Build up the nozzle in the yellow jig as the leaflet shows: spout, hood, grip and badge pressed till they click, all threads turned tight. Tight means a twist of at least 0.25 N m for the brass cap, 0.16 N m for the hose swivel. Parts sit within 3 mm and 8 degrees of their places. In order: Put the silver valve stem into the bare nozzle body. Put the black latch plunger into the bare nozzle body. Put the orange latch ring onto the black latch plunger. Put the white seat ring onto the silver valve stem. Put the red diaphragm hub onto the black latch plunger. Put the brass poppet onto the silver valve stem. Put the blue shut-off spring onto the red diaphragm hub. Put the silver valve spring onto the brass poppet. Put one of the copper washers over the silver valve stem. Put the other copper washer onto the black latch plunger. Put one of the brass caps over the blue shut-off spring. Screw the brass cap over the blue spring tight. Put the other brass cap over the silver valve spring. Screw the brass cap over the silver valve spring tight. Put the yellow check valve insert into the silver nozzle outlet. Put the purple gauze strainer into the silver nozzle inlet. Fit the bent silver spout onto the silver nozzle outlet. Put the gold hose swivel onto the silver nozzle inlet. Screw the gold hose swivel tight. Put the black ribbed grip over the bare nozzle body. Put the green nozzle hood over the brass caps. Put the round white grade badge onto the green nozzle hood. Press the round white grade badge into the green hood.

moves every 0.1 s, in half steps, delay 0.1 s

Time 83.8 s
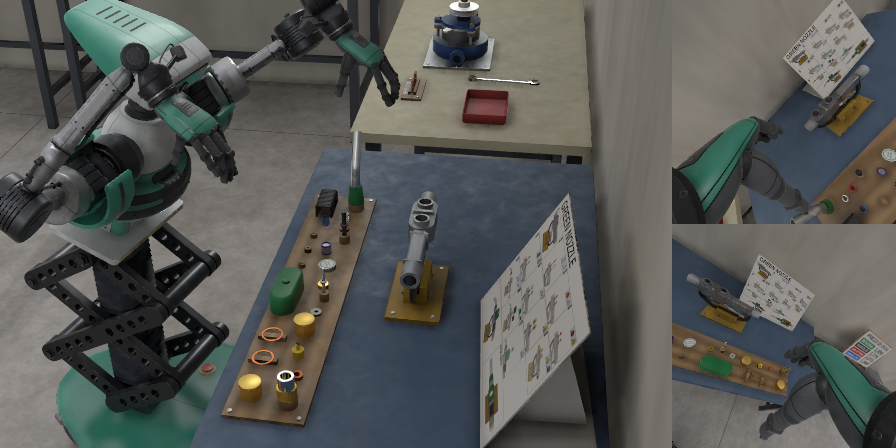C532 R437700625499600500590501457096t515488623i521606624m504606625r487607622l472604602e358705601 L511707711499600501410499543096t515512623i521394624m504394625r487393622l472396602e474702794

hold
R498494501 L498494501
R496484502e508494498 L496484502e505500493
R495472503499500498500e510486497 L496470502499500498500e506494490
R496460502e508474498 L496458502e504482489
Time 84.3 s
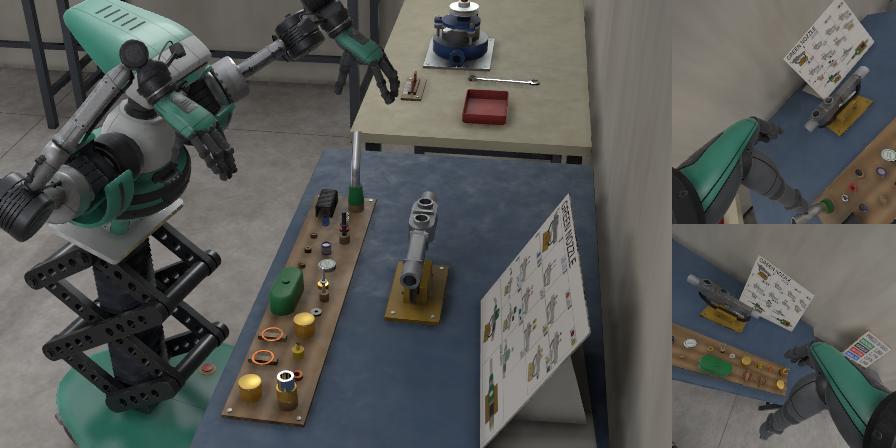C532 R436697625500600500590500457096t515488623i521606624m504606625r487607622l472604602e359703601 L511704711500600500410500543096t515512623i521394624m504394625r487393622l472396602e475702792

R496452502e507464501 L495452503e501474488
R496446502e508456503 L496444502e498468486
R498446501e504454505 L500446500e496462487
R500448500e503454505 L500450500500500500500e493460490
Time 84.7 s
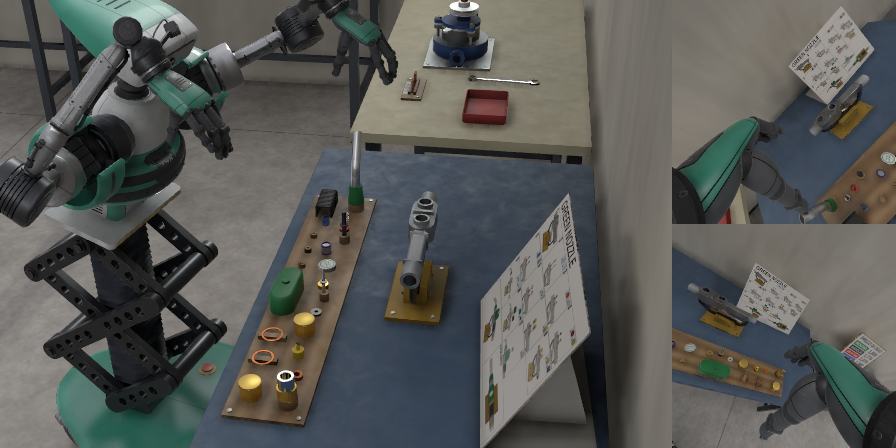C532 R436687625500600500590500457096t515488623i521606624m504606625r487607622l472604602e361697601 L510694712500600500410500543096t515512623i521394624m504394625r487393622l472396602e475697790

R500456500e498458505 L500458500e493464495
R500460500e498462505 L500460500e493466495
R502466499e497466504 L500464500e493470495
R502466499e497466504 L500466500e494470496
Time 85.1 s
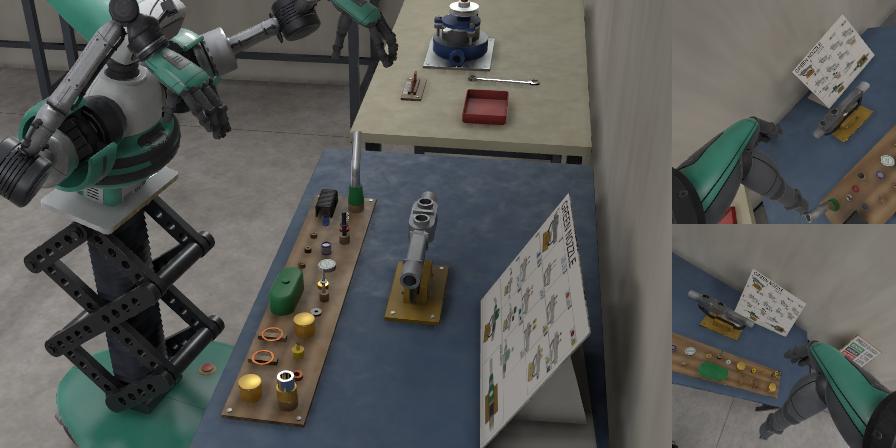C532 R436678625500600500590500457096t515488623i521606624m504606625r487607622l472604602e361688603 L510685712500600500410500543096t515512623i521394624m504394625r487393622l472396602e473689788

R500464500e497464504 L502464499e494466496
R500458500e497460504 L500460500e493464495
R500454500e498456505 L500454500e492460493
R500454500e500456504 L500456500e494462492
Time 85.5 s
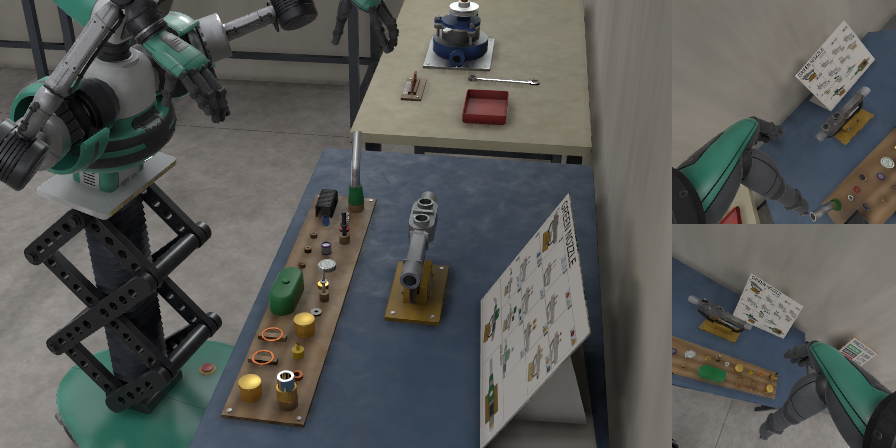C532 R436668625500600500590500457096t515488623i521606624m504606625r487607622l472604602e360678604 L510676712500600500410500543096t515512623i521394624m504394625r487393622l472396602e471680787

R502458499e498458505 L502458499e494464492
R502462499e498460505 L502460499e494464492
R502464499e502466504 L503464501e495468494
R502460499e504464503 L502462499e496468491
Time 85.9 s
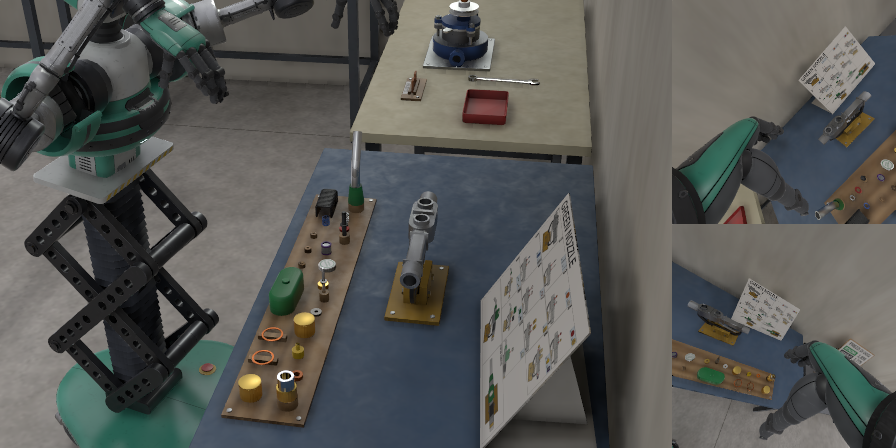C532 R436660625500600500590500457096t515488623i521606624m504606625r487607622l472604602e360670605 L510667712500600500410500543096t515512623i521394624m504394625r487393622l472396602e470673785

R502456499e503458505 L502456499500500500500e494464487
R500462500e502464504 L500464500e497472488
R500470500e501468502 L501472502501500502500e497476490
R502476499501500502500e498472501 L502478499e498480492
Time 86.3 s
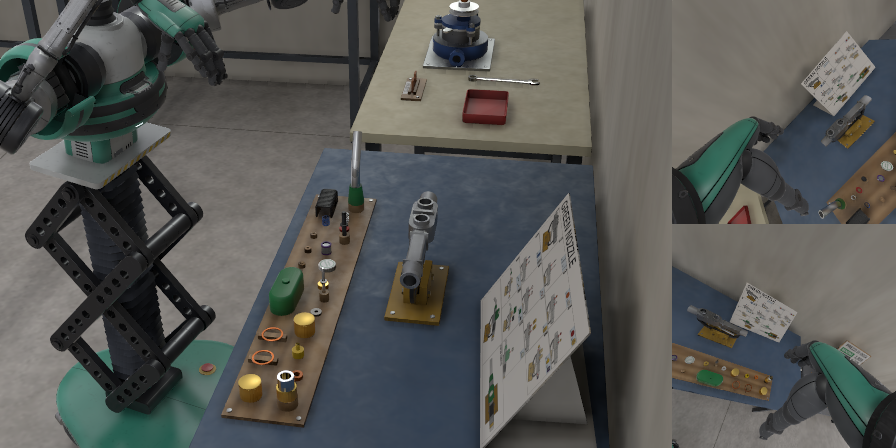C532 R436653625500600500590500457096t515488623i521606624m504606625r487607622l472604602e361664605 L511660712500600500410500543096t515512623i521394624m504394625r487393622l472396602e470668784

R504488498e503484501 L504488498e503494492
Re504498500 Le504506489
hold
hold
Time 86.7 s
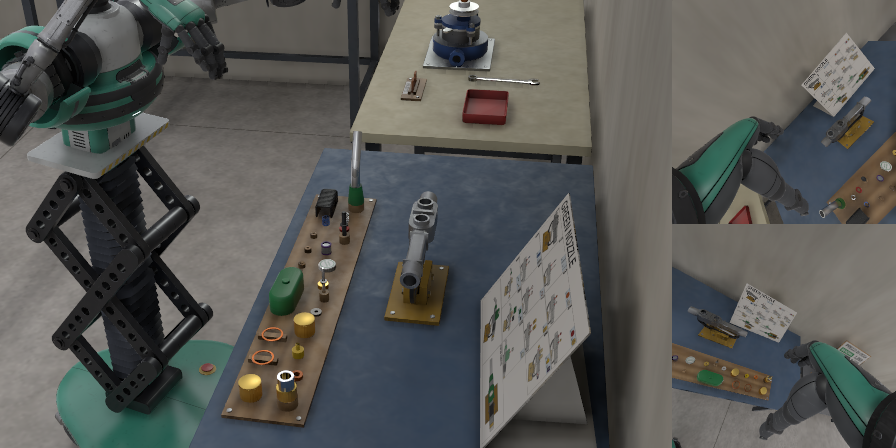C532 R437651625499600500590501457096t515488623i521606624m504606625r487607622l472604602e361660605 L511658711499600500410499543096t515512623i521394624m504394625r487393622l472396602e469666782

hold
hold
B501499501
B505496503
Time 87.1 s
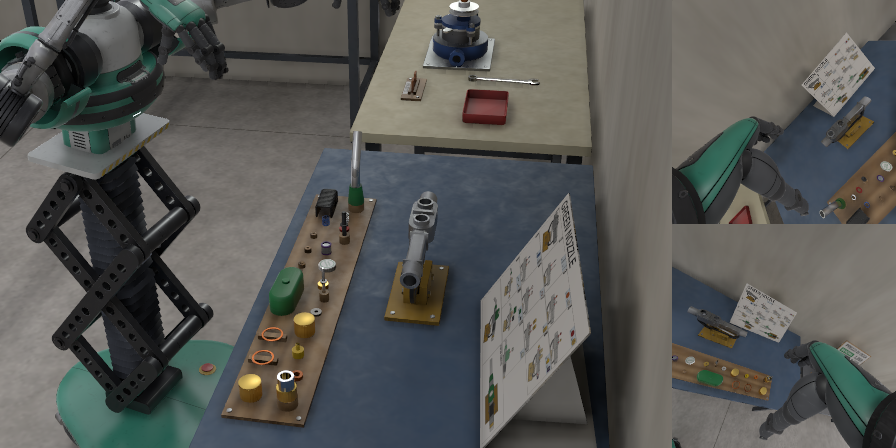C532 R437651625499600500590501457096t515488623i521606624m504606625r487607622l472604602e361661605 L511658711499600501410499543096t515512623i521394624m504394625r487393622l472396602e470666781

B510492506
B517487510
B523483513
B528479516
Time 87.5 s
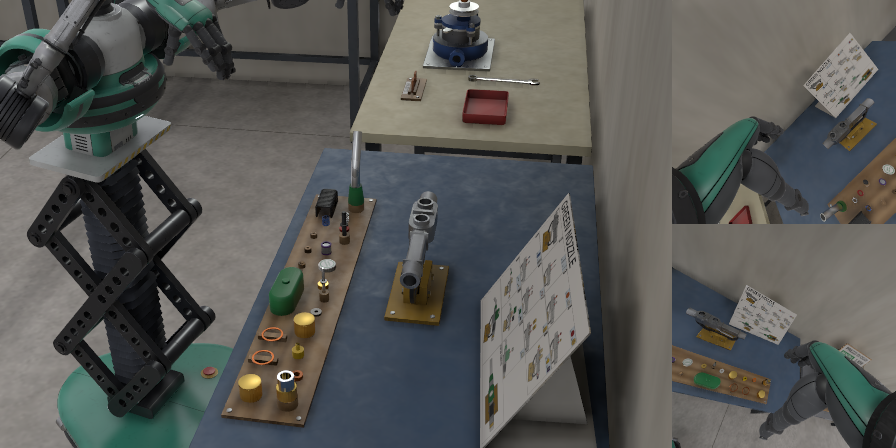C532 R443651620499600500591501459096t515488623i521606624m504606625r487607622l472604602e368660598 L515658709500600500409500540096t515512623i521394624m504394625r487393622l472396602e472666777

B532476519
B535473521
B538472523
B540471524
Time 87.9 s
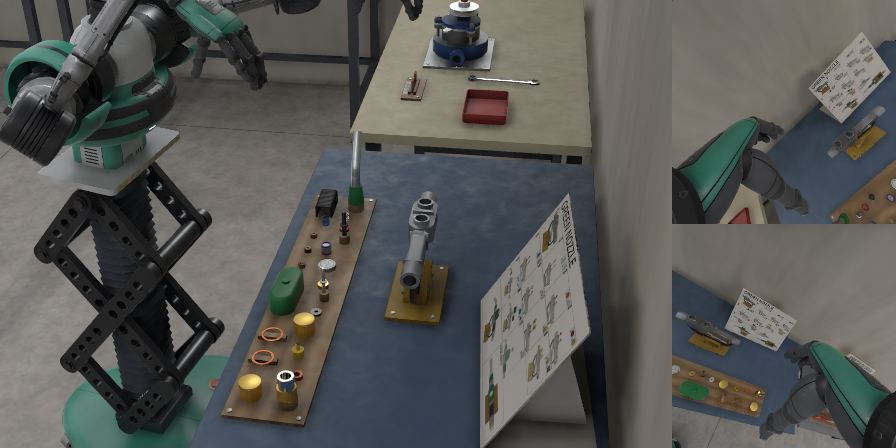C532 R456651610499600500593501464096t515488623i521606624m504606625r487607622l472604602e380661587 L523658702499600500407499536096t515512623i521394624m504394625r487393622l472396602e476666770

B541470524
B541469524
B540470524
B538472523
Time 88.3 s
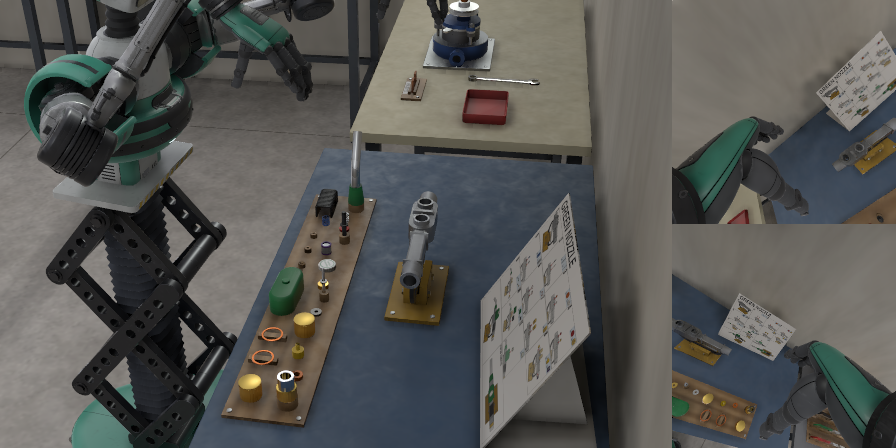C532 R477651596499600500596501471096t515488623i521606624m504606625r487607622l472604602e405660566 L536658693499600501404499528096t515512623i521394624m504394625r487393622l472396602e484666756

B535474520
B531476518
B527480516
B521484513
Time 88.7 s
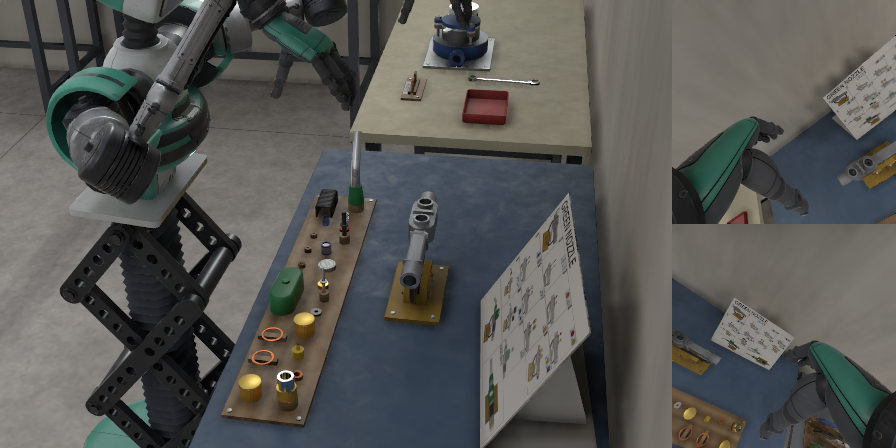C532 R492651587499600500597501477096t515488623i521606624m504606625r487607622l472604602e421660553 L546658688499600501403499523096t515512623i521394624m504394625r487393622l472396602e491666748

B516488509
B509492506
hold
hold
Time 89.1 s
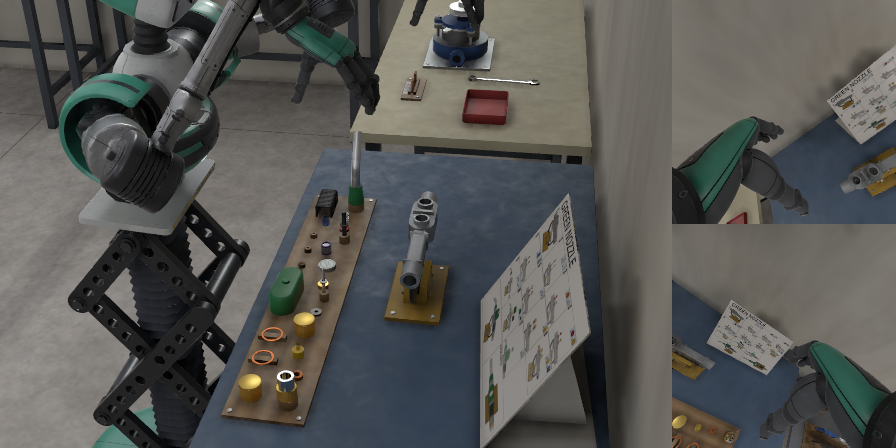C532 R497651584499600500598501479096t515488623i521606624m504606625r487607622l472604602e427660549 L550659686499600501402499521096t515512623i521394624m504394625r487393622l472396602e493666745

hold
hold
hold
hold
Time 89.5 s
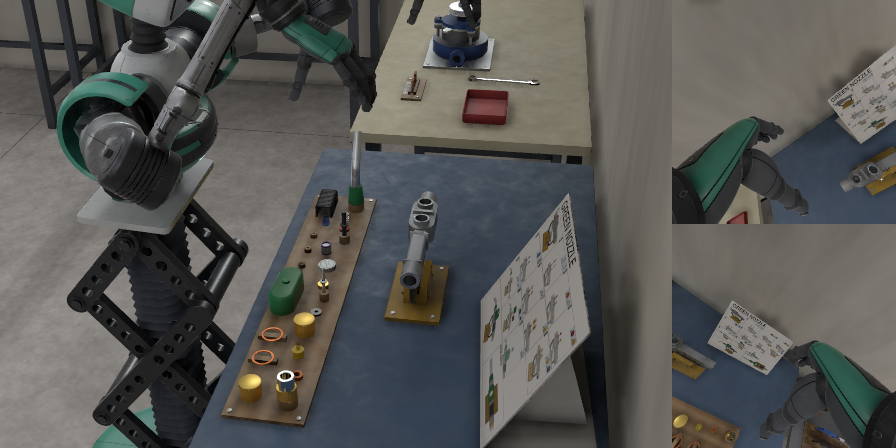C532 R496651586499600500598501478096t515488623i521606624m504606625r487607622l472604602e427660549 L549658687500600500402499521096t515512623i521394624m504394625r487393622l472396602e492666745

hold
hold
hold
E500503
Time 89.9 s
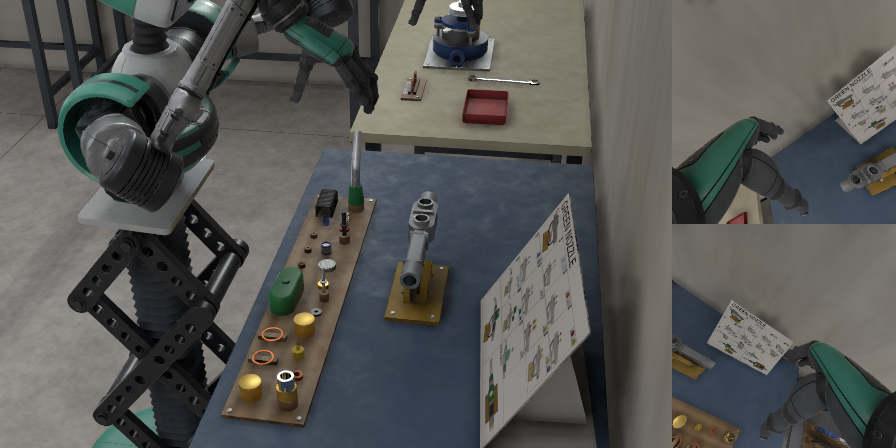C532 R496651585499600500598501478096t515488623i521606624m504606625r487607622l472604602e427660549 L549658686499600500402499521096t515512623i521394624m504394625r487393622l472396602e493666745

E500521
E501550
E502578
E502589
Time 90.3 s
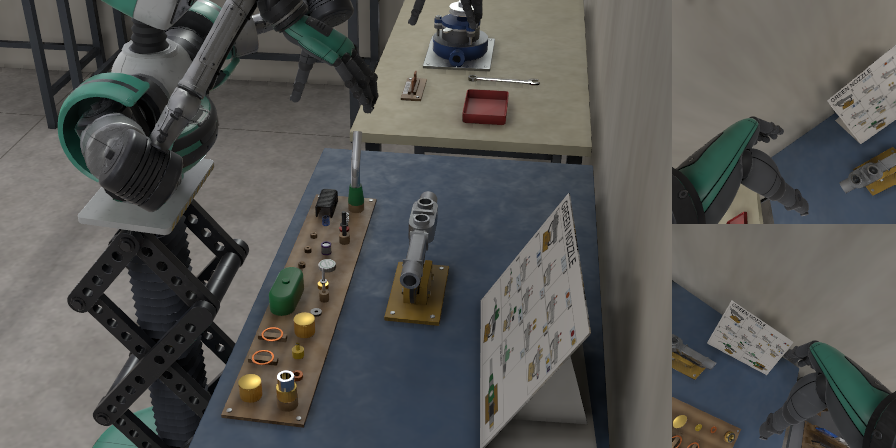C532 R496651585499600500598501478096t515488623i521606624m504606625r487607622l472604602e427660549 L549658686499600500402499521096t515512623i521394624m504394625r487393622l472396602e493666745

E502578
E501550
hold
hold
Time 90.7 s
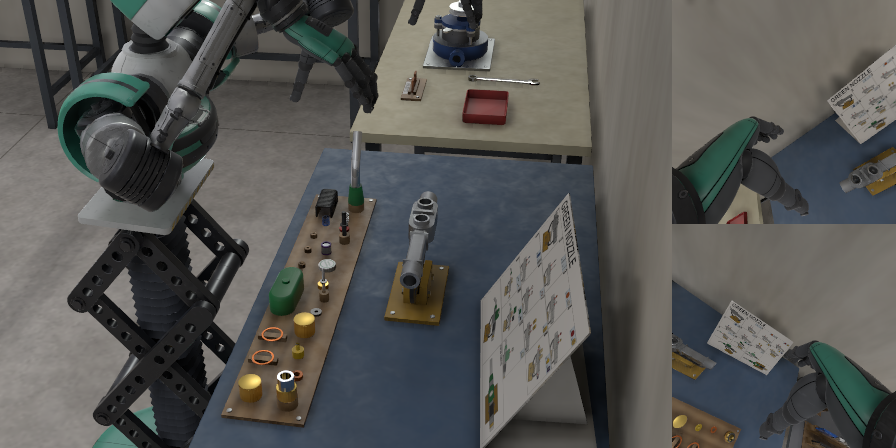C532 R496651585499600500598501478096t515488623i521606624m504606625r487607622l472604602e427660549 L549658686499600500402499521096t515512623i521394624m504394625r487393622l472396602e493666745

hold
hold
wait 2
R510520527515496501500e493500497
R518540556528492504500e495510495
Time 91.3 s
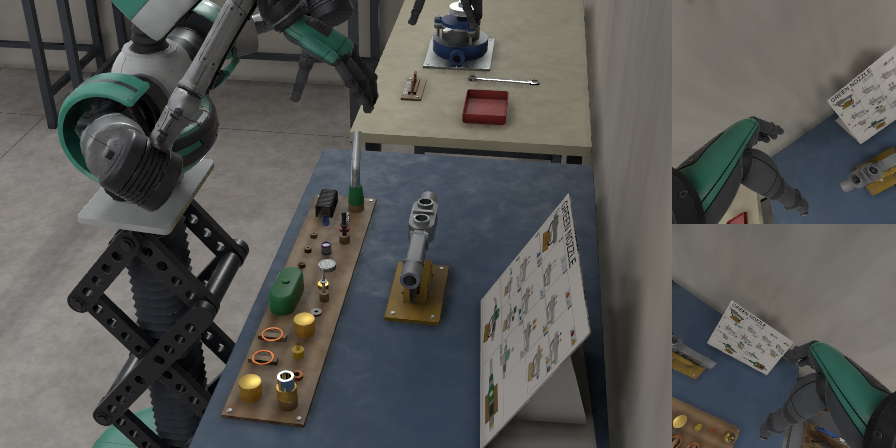C532 R497651586499600501598501479096t515488623i521606624m504606625r487607622l472604602e427661549 L549658686499600500402499521096t515512623i521394624m504394625r487393622l472396602e493666745

R518552574539492508500e505522497
R515552583545492511500e507528496
R510550588550494514500
R504546589555496517500
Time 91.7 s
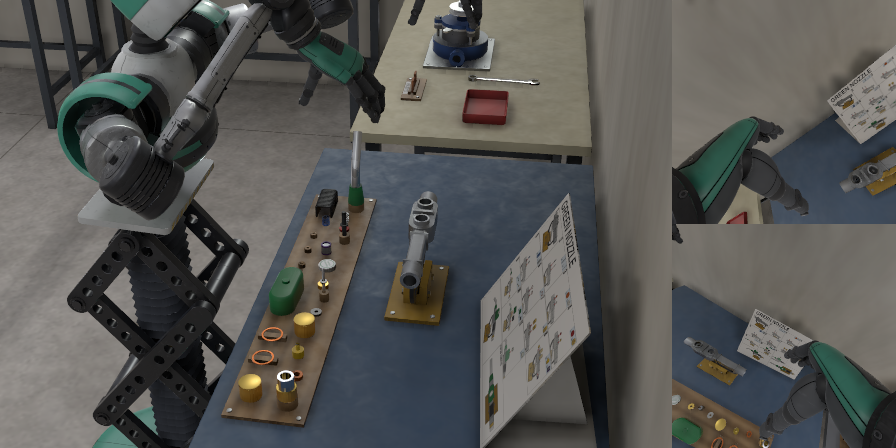C532 R500662602492596528598512486096t515488623i521606624m504606625r487607622l472604602e428665548 L549658686499600500402499521096t515512623i521394624m504394625r487393622l472396602e493666745

R497540593562500522500
R493532593567504527500
R490522590571508534500
R490510586574512540500
